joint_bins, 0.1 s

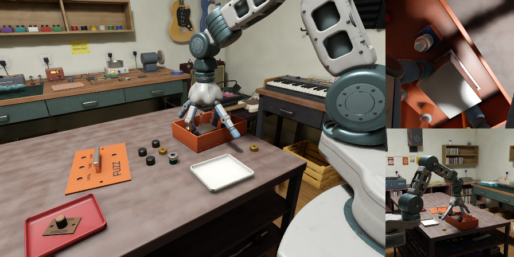R joints 36 -51 23 103 0 53 -85, 569 4 923, 1 0 -100, -17 99 0, 65, tips 0 -41 157, 126 0 136, 0 43 157, -123 0 138. Torso joints 584. Base. Camera 29 404 1222, 77 -50 -41, -55 -83 -3

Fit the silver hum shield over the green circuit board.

128 128 126 127 128 131 128 80 128 120 131 130 128 126 128 140 135 129 128 129 128 128 128 128
